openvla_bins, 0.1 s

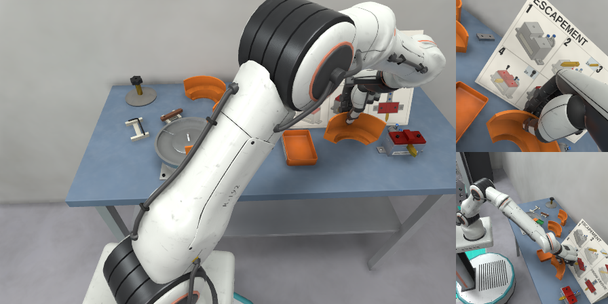R 364 -108 857, 2 67 74, 0 -74 67, 0, tips 21 56 177, 34 75 178, 9 76 178, -14 60 79, -31 59 72. Base. Camera 1538, -1 -67 -74

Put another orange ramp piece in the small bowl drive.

128 124 124 128 128 128 0 128 128 128 128 128 128 128 128 128 128 128 128 128 128 128 128 128 128
